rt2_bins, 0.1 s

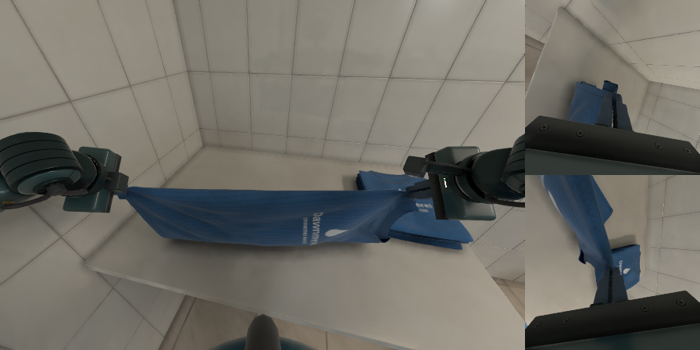R 412 -316 1087, 65 -9 -75, 75 -2 66, 3. L 444 325 1069, 63 25 -73, 76 -3 65, 4. Base. Head 0 36. Camera 117 0 1346, 81 0 -59, 0 -100 0

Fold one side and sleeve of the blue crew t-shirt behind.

0 130 128 131 128 125 128 251 132 128 135 128 125 128 253 128 128 128 128 128
